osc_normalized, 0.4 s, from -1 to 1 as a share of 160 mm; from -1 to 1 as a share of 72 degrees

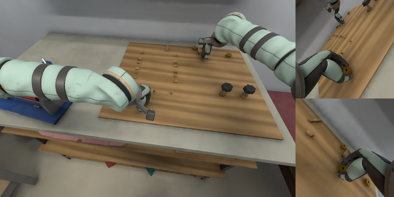R 784 -266 23, -1 0 -100, 99 -13 -1, 18, tips 13 24 104, 17 55 105, 3 54 105. L 502 14 23, 0 -1 -100, -93 38 0, 19, tips 12 -23 104, 18 -55 105, 4 -56 104. Base. Head 0 34. Camera 234 -1 401, 62 0 -78, 0 -100 0

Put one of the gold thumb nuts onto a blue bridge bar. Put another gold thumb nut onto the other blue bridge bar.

[-0.045, 0.049, 0.071, 0.000, -0.005, 0.054, 0.92, 0.000, 0.000, 0.000, 0.000, 0.000, 0.000, 0.000, 0.000, 0.000, 0.045, 0.052, 0.073, 0.001, 0.001, 0.048, 0.89, 0.000, 0.000, 0.000, 0.000, 0.000, 0.000, 0.000, 0.000, 0.000, 0.000, 0.000, 0.000, 0.000, 0.000]
